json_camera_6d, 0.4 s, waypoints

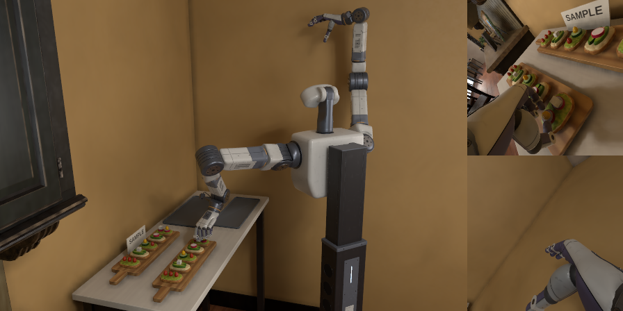R 427 -627 2043, -56 62 55, -60 -76 25, 96, tips 15 -12 123, 21 106 124, 4 106 125, -13 107 122, -28 104 102. L -134 386 1827, 2 97 25, 64 -21 74, 12, tips 18 -28 106, 17 -66 108, 6 -43 72, -10 -41 63, -21 -39 56. Base. Camera 871, -2 -97 -25
{"right": {"position": [0.427, -0.627, 2.043], "rotation": [-0.571, 0.194, -0.797, -0.602, -0.760, 0.246], "gripper": 0.096, "thumb": [0.015, -0.012, 0.123], "index": [0.021, 0.106, 0.124], "middle": [0.004, 0.106, 0.125], "ring": [-0.013, 0.107, 0.122], "little": [-0.028, 0.104, 0.102]}, "left": {"position": [-0.134, 0.386, 1.827], "rotation": [-0.770, -0.141, 0.622, 0.637, -0.206, 0.743], "gripper": 0.012, "thumb": [0.018, -0.028, 0.106], "index": [0.017, -0.066, 0.108], "middle": [0.006, -0.043, 0.072], "ring": [-0.010, -0.041, 0.063], "little": [-0.021, -0.039, 0.056]}, "base": [0.000, 0.000, 0.000]}

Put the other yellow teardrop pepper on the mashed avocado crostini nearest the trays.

{"right": {"position": [0.427, -0.627, 2.043], "rotation": [-0.572, 0.194, -0.797, -0.602, -0.760, 0.246], "gripper": 0.096, "thumb": [0.015, -0.012, 0.123], "index": [0.021, 0.106, 0.124], "middle": [0.004, 0.106, 0.125], "ring": [-0.013, 0.107, 0.122], "little": [-0.028, 0.104, 0.102]}, "left": {"position": [-0.136, 0.351, 1.816], "rotation": [-0.770, -0.141, 0.622, 0.637, -0.205, 0.743], "gripper": 0.023, "thumb": [0.016, -0.018, 0.109], "index": [0.016, -0.078, 0.112], "middle": [0.006, -0.044, 0.074], "ring": [-0.010, -0.041, 0.065], "little": [-0.021, -0.039, 0.058]}, "base": [0.000, 0.000, 0.000]}
